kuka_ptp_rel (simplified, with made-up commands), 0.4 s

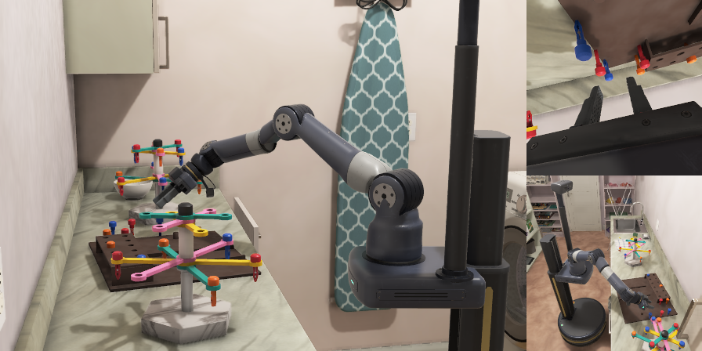R joints 39 69 37 55 57 -85, 721 -347 126, 73 28 -62, -36 93 0, 38. Torso joints 594. Base. Camera 400 1821 633, 0 -98 -19, -100 0 0

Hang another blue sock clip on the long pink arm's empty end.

PTP_REL {A1 1.53, A2 3.77, A3 -4.70, A4 -0.69, A5 -0.28, A6 1.95}
